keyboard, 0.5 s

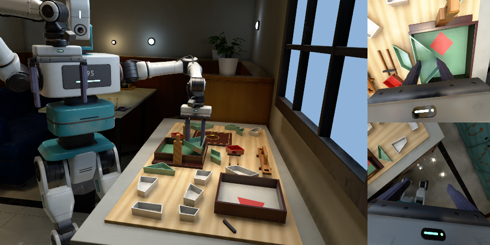R -373 196 886, 0 100 0, -78 0 -62, 128. L 64 438 1215, 0 100 0, -99 0 17, 52. Base. Camera 519, 1 27 96, 100 -4 0

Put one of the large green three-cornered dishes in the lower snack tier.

L> a1 f6 s1 z9
